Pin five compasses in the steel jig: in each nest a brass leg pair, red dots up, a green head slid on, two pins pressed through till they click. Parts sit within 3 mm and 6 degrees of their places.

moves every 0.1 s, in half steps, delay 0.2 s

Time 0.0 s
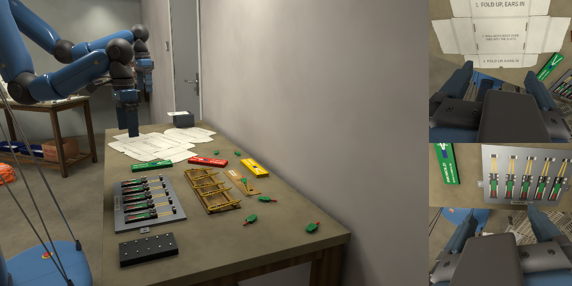C518 R432558468500600500554500416094e357524476 L421542579500600500554500416094e343499573

hold
B501498500
B505494500
B511488501
B517482501
B521477501
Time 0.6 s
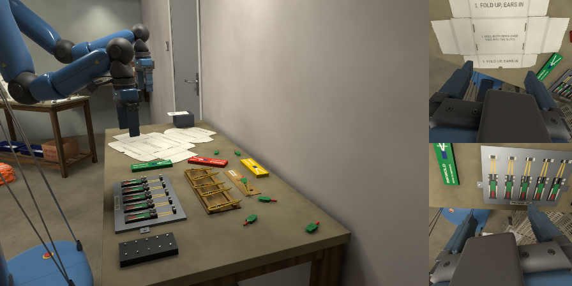C518 R435557468500600500554500416094e360524475 L423541579500600500554500416094e347499573

B525473501
B528469501
B531467501
B532465501
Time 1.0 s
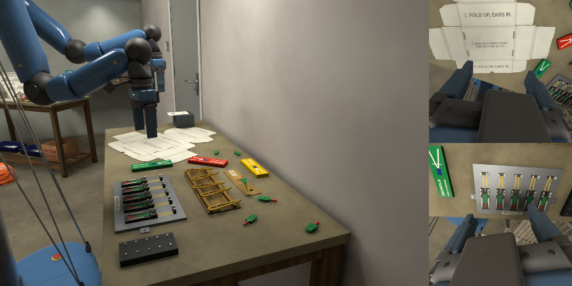C518 R451558464500600500554500416094e376524471 L440542575500600500554500416094e362499569

B533464501
R500500500 L500500500 B533464501
B532465501
B530467501
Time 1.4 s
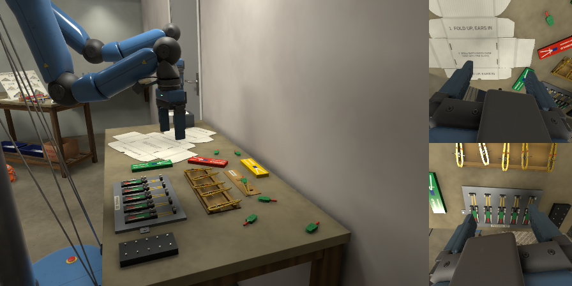C518 R472558459500600500555500416094e397524466 L461541570500600500555500416094e383499563

B528469502
B524473501
B520478501
B516483501
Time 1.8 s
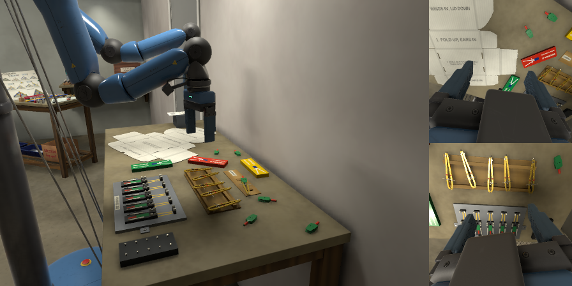C518 R491558454500600500555500416094e415524461 L479542565500600500555500416094e401499559

B511488501
B506494500
hold
hold
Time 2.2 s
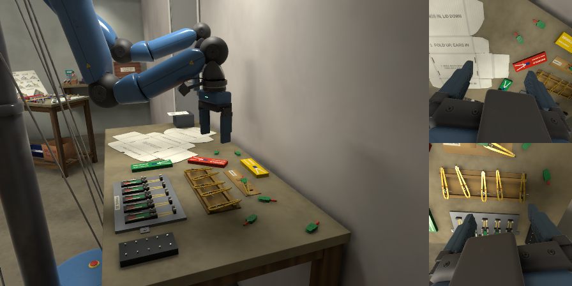C518 R499558453500600500555500417094e422524460 L486542564500600500555500416094e407499557

hold
hold
hold
hold
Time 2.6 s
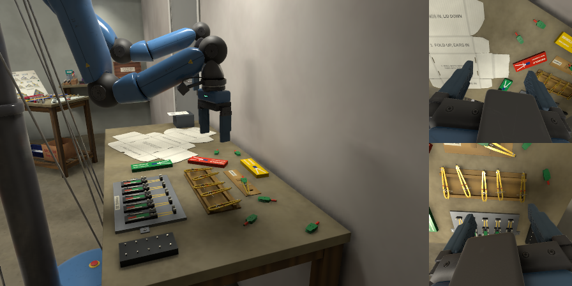C518 R498558453500600500555500417094e423524460 L485541564500600500555500416094e408499557

R496506516500504500460 L488532508
R487512535500508500460 L470562517
R480512554500512500460 L452568527
R477508569500516500500 L437560533
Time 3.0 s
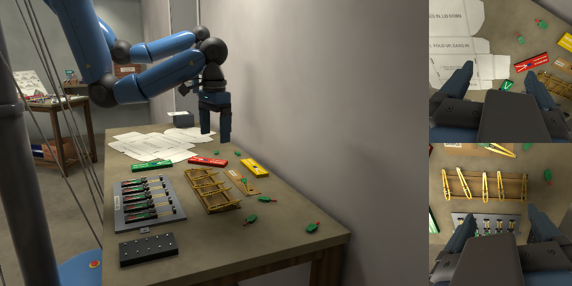C518 R498559455500600500553500415094e422524460 L484547565499600500555500416094e407501557

R473508585500520500500 L424550539
R472508594502522499460 L419538543
R471506598502524499463 L416524546
R472504596502524499500 L416514546
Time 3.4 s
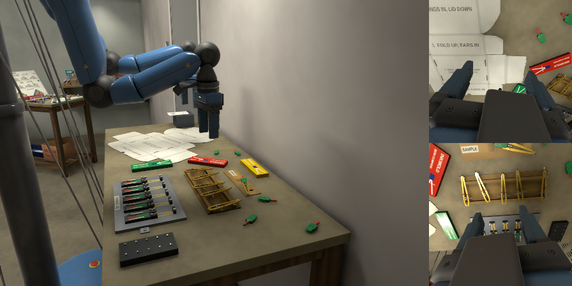C518 R492561475500600500539500408054e416526464 L467560574500600500555500416094e389514560

R474506583502520501500 L416506546
R479510564501516502500 L414500546
R485514546500512500500 L416500546
R490516530502506499500 L416500546
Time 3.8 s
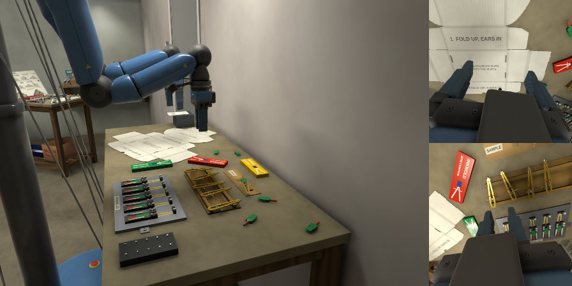C518 R487563491500600500526500403027e414526465 L450562583500600500555500416094e377519561

R496512514 L416500546
L415500544
R500500500500502500500 L415500544
L416500546
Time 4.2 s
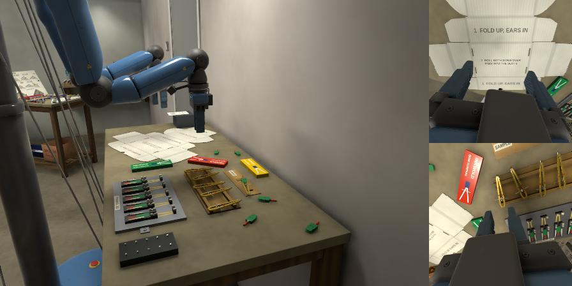C518 R485566497500600500522500402027e414526466 L429562595500600500555499416094e360525560

L416500546
L417500545
L428500540
L445500531
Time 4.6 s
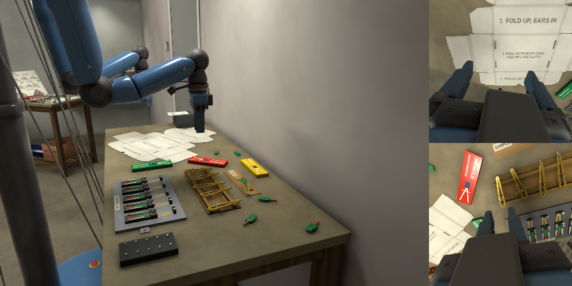C518 R485566497500600500521500402027e414526466 L410562605500600500555499416094e350526557

L461500522
L473500514
L487498506
hold
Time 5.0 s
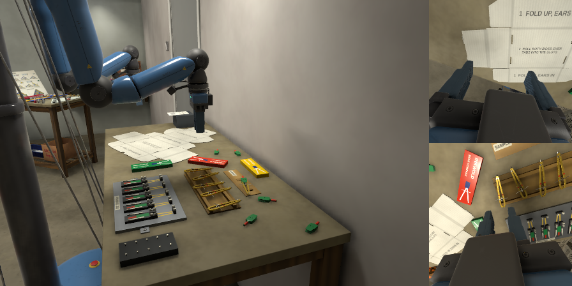C518 R485566497500600500521500402027e414526466 L400562610500600500555500416094e347526555

L500500500
hold
hold
R500508500e500508500 L500506500e500508500
R500520500e500520500 L500520500e500520500
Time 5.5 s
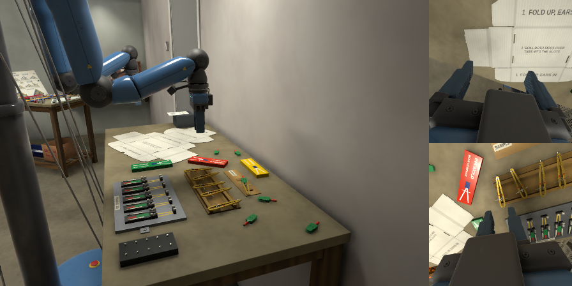C518 R485566497500600500521500402027e414526466 L400562610500600500555500416094e347526555

R500532500e500534500 L500534500e500534500
R500544500e500540500 L500544500e500540500
R500552500e498542499 L500552500e498542499
R500546500e498542499 L500546500e499540498
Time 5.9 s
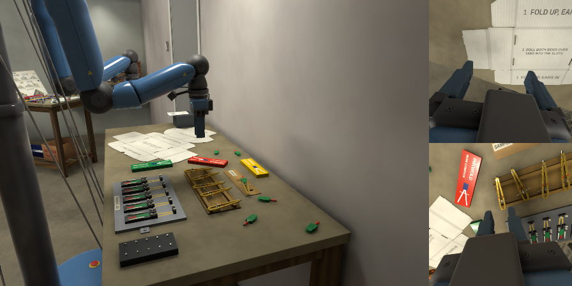C518 R485573497500600500521500402027e414532466 L400569610500600500555500416094e347533555

R500540500e500540500 L500538500e500540500
R500538500e500540500 L500536500e500540500
R498538499e500540500 L500538500e500540500
R498540499e500540500 L500540500e500540500
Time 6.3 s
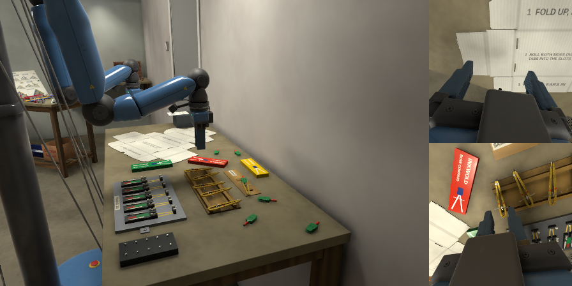C518 R485583497500600500521500402027e413541466 L400579610500600500555500416094e347542555

R500538500e500540500 L500538500e500540500
R500540500e500540500 L500540500e500540500
R500538500e500540500 L500540500e500540500
R500538500e500540500 L500538500e500540500
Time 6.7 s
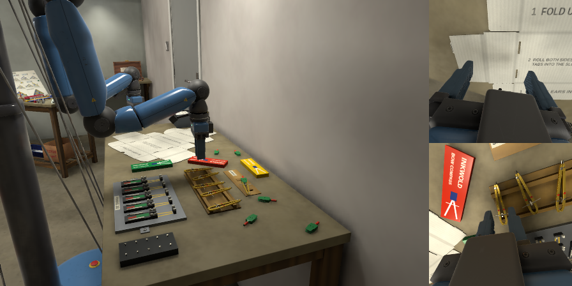C518 R485592497500600500521500402027e413550466 L400588610500600500555500416094e347551555

R500530500e502540501 L500530500e502540501
R500518500e502532501 L500518500e503532503
hold
hold
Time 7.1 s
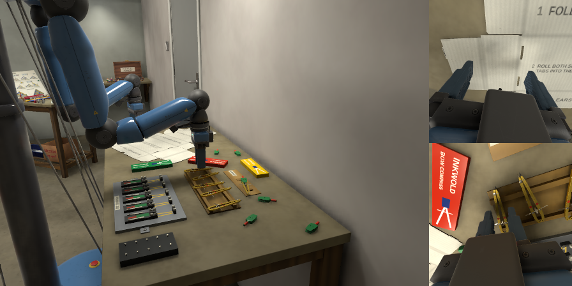C518 R485598497500600500521500402027e413557466 L400594610500600500555500416094e347558555

hold
hold
hold
R498510501500498500500
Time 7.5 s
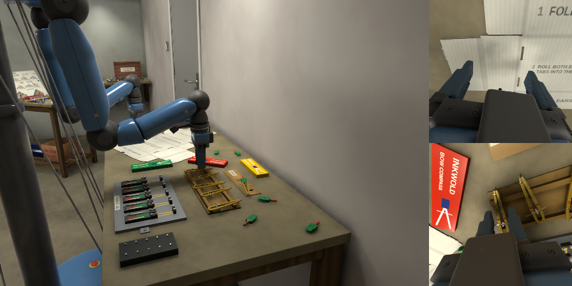C518 R485598497500600500521500402027e414559466 L400594610500600500555500416094e347559556

R496518501
R496516501500498500500
R498512499
hold
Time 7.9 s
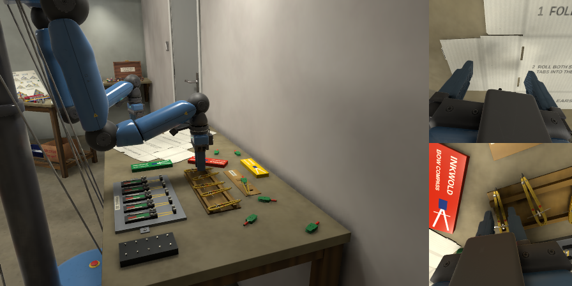C518 R484601497500600500522500402027e413559466 L400595610500600500555500416094e347559556

hold
R501500502500500500482
hold
hold
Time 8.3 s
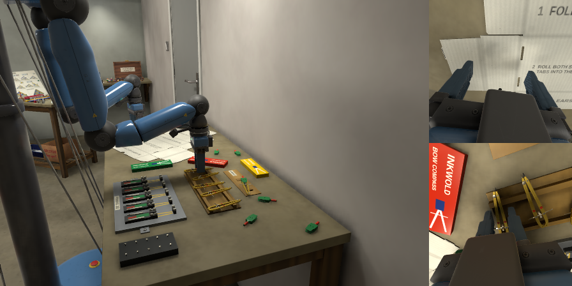C518 R484602497500600500522500403027e412559466 L400595610500600500555500416094e347559556

hold
hold
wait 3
R499490498
R497480497
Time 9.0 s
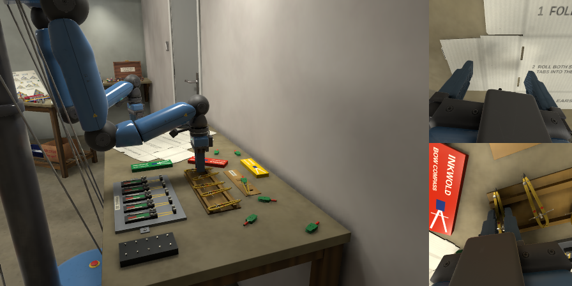C518 R484602497500600500522500403016e412559466 L400595610500600500555500416094e347559556

R486472494
R471470486500498500500
R453474476500496500500
R439484470500494500500
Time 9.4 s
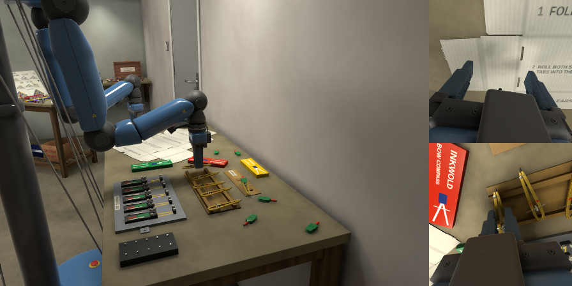C518 R481597496500600500523500403016e410559465 L400595610500600500555500416094e347559556

R425492464501492502500
R415496459501492502500
R412500457500492500500
R415502459498494501500
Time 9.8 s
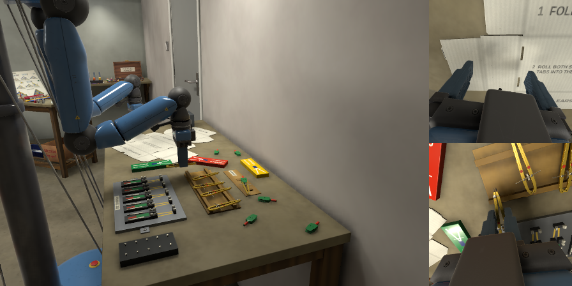C518 R465594488500600501528501404016e395559458 L400595610500600500555500416094e347559556

R425504464498494501500
R441508471500494500500
R459514481
R473518487500498500500
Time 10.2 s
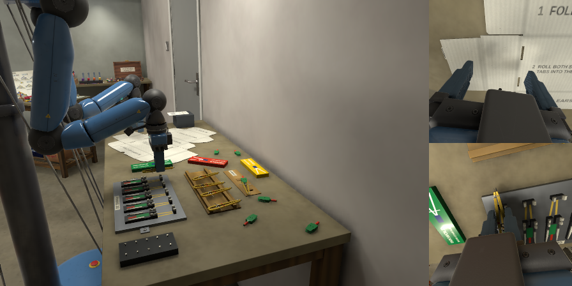C518 R448595480500600500533500406016e376555451 L400595610500600500555500416094e347559556

R487512491
R497504497
hold
hold
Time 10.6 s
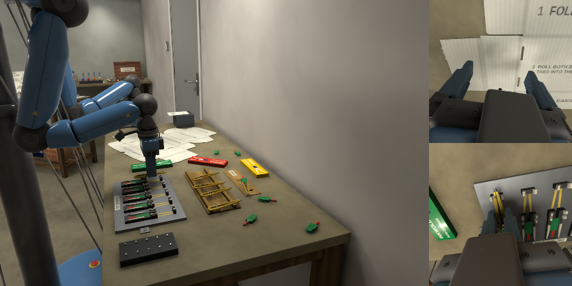C518 R445598478500600500534500406016e371553449 L400595610500600500555500416094e347559556

R499508502
R499516502
R500514500
R500510500500500500511
hold
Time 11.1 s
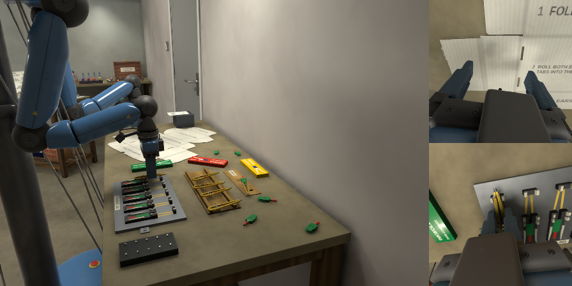C518 R445600478500600500534500406016e371553449 L400595610500600500555500416094e347559556

hold
hold
hold
hold
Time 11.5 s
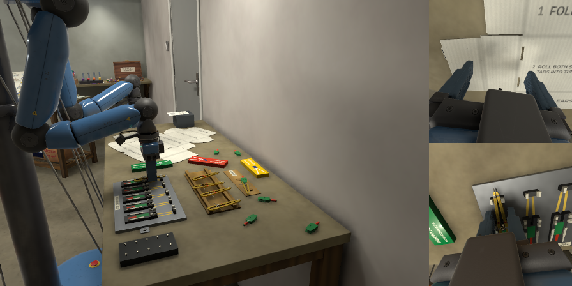C518 R445601478500600500534500406027e371553449 L400595610500600500555500416094e347559556

hold
R512482511501508502500
R526466524502516501510
R540470536502524501500
R552480547502532501500
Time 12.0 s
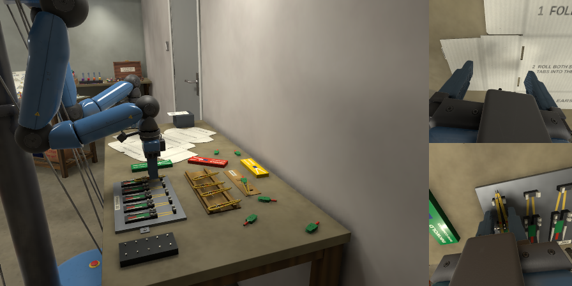C518 R447597481500600501528501404027e375555450 L400595610500600500555500416094e347559556

R563490558505540503500
R572496566505544503500
R575498570506546505500
R574498568506546505500
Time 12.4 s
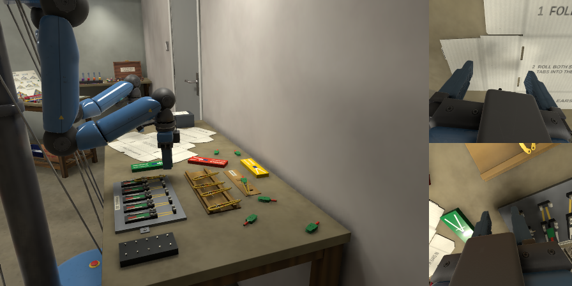C518 R461595493499600504499504400037e393559457 L400595610500600500555500416094e347559555

R574498568505546503500
R575498570505546503500
R575498570506546505500
R574498568506546507500
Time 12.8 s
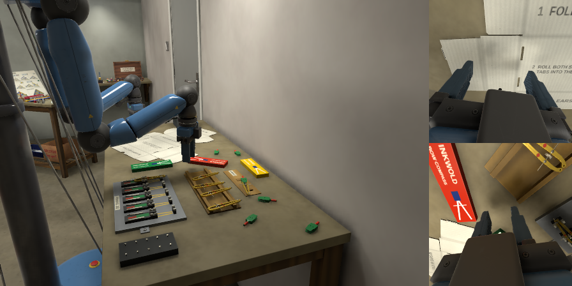C518 R478594509497600508464506407037e412559467 L400595610500600500555500416094e347559555

R574498568506548507500
R574500568504548505500
R575500570504546505500
R574498568504546507500
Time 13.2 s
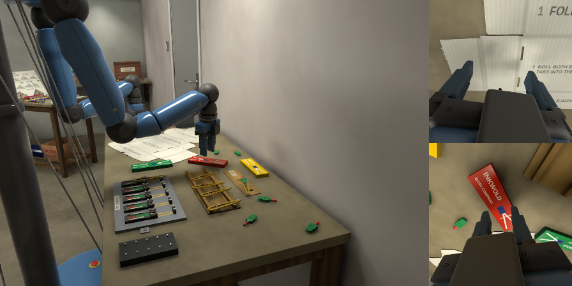C518 R493594522496599512436507423037e426556475 L400595610500600500555500416094e347559555

R574498568504546507500
R572502566504544507500
R563506557504538507500
R551512545504530505500
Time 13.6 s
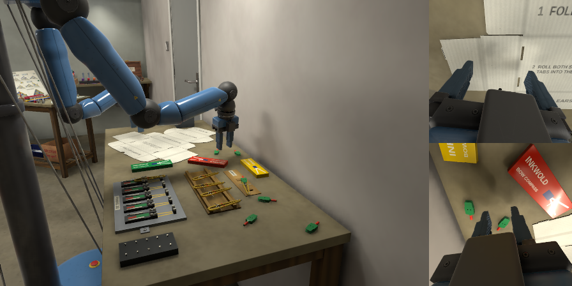C518 R511595540494598516411503454037e446544488 L400595610500600500555500416094e347559555

R534522532503522503500
R521528521502514501500
R511518509500508500500
hold
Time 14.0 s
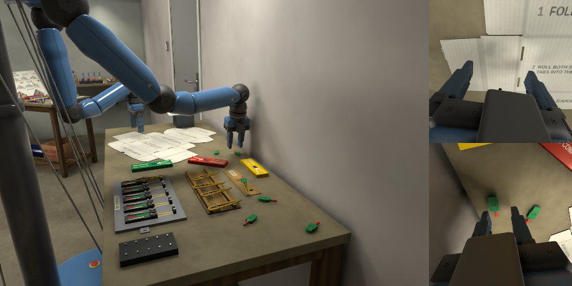C518 R519598547494598519405500470037e454537493 L400595610500600500555500416094e347559555

hold
hold
hold
R500512500
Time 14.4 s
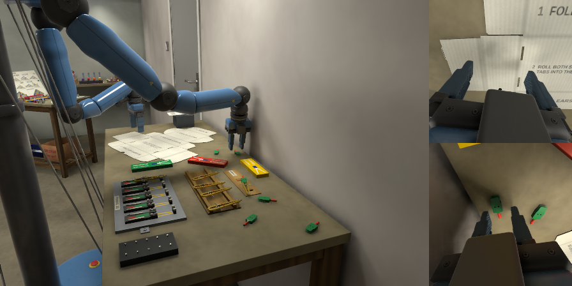C518 R520600548494598519404500472037e456535495 L400595610500600500555500416094e347559556

R500524500
R500522500
R500514500
R499506498
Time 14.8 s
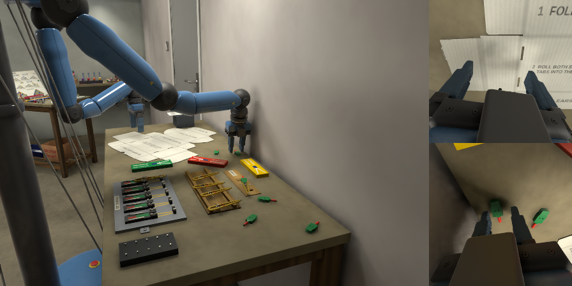C518 R520603548494598519404500472037e456534495 L400595610500600500555500416094e347559556

hold
R500500500500500500474
hold
hold
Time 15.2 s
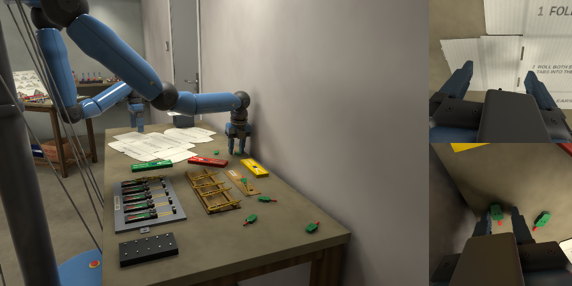C518 R520604547494598519404500472037e456534495 L400595610500600500555500416094e347559556

hold
hold
hold
hold
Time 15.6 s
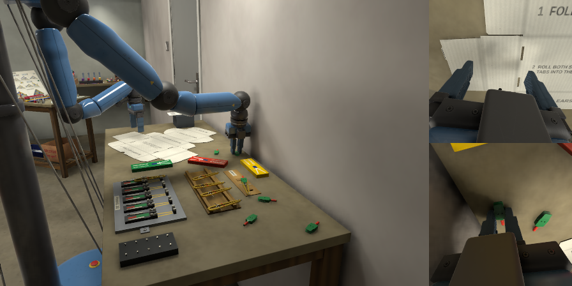C518 R520604548494598519404500472019e456534495 L400595610500600500555500416094e347559556

hold
R500498500500500500490
hold
hold
R498498501
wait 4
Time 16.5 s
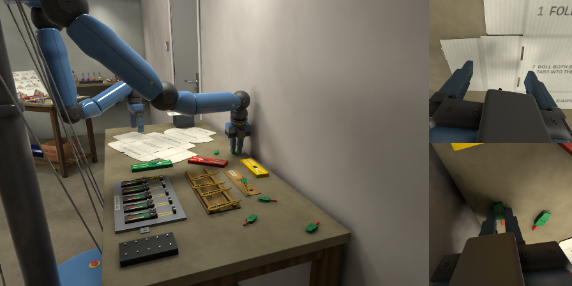C518 R520604548494598519404500472019e456534495 L400595610500600500555500416094e347559556

hold
R499484498
R497470497500498500500
R486464489499494498500
R473464479499488498500
R457472467498480499500
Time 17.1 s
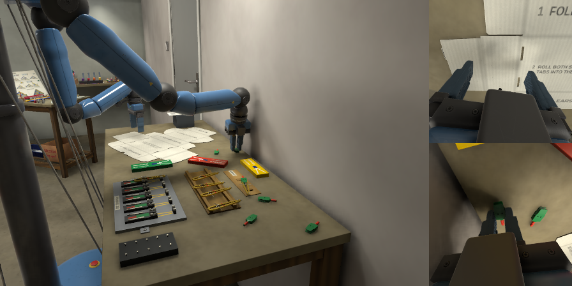C518 R519599547495598519405500470019e454537493 L400595610500600500555500416094e347559556

R445482456498474499500
R432492447498468499500
R424496439496464499500
R421500438496462499500
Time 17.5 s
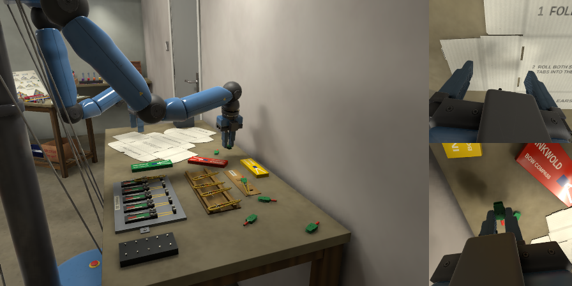C518 R507594537493598516412502452019e443546486 L400595610500600500555500416094e347559556

R419500437496460499500
R419500437496460499500
R419502437498462499500
R421502436501462498500
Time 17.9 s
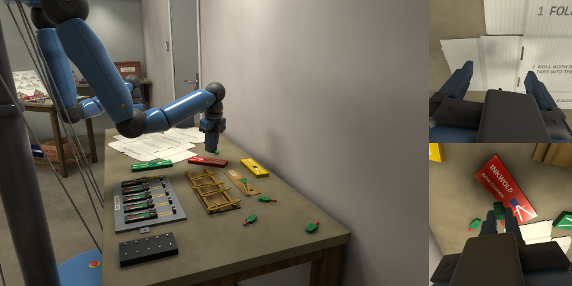C518 R489594523491599511430502429019e428555477 L400595610500600500555500416094e347559556

R421500438502462493500
R422500440502462491500
R421502438500462494500
R423502437499462496500
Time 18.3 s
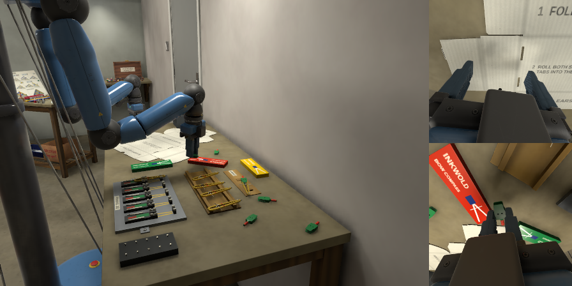C518 R472594510493599510454506412019e410559466 L400595610500600500555500416094e347559556

R421500438499462496500
R421500438497464497500
R421500438496464499500
R421500438496462501500
